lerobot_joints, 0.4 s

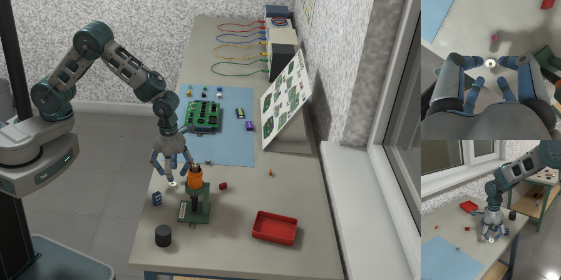R joints -77 67 31 104 -1 41 81, 501 243 66, 6 3 -100, 35 -94 0, 49, tips 0 -34 158, 34 0 159, 0 34 158, -34 0 158. Torso joints 588. Camera 1153 -872 1059, -35 76 -56, 90 44 4
{"j1.pos": -77.1, "j2.pos": 66.5, "j3.pos": 31.4, "j4.pos": 103.8, "j5.pos": -1.1, "j6.pos": 41.0, "j7.pos": 80.8, "grip.pos": 31, "thumb_x.pos": 0.0, "thumb_y.pos": -34.2, "thumb_z.pos": 158.4, "index_x.pos": 34.1, "index_y.pos": 0.0, "index_z.pos": 158.6, "middle_x.pos": 0.0, "middle_y.pos": 34.3, "middle_z.pos": 158.0, "ring_x.pos": -34.2, "ring_y.pos": 0.0, "ring_z.pos": 158.4, "t1.pos": 588.1}

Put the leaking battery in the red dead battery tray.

{"j1.pos": -81.6, "j2.pos": 74.3, "j3.pos": 13.0, "j4.pos": 111.9, "j5.pos": -5.1, "j6.pos": 38.3, "j7.pos": 92.3, "grip.pos": 31, "thumb_x.pos": 0.0, "thumb_y.pos": -34.9, "thumb_z.pos": 157.4, "index_x.pos": 35.0, "index_y.pos": 0.0, "index_z.pos": 157.5, "middle_x.pos": 0.0, "middle_y.pos": 34.4, "middle_z.pos": 157.0, "ring_x.pos": -34.5, "ring_y.pos": 0.0, "ring_z.pos": 157.3, "t1.pos": 588.1}
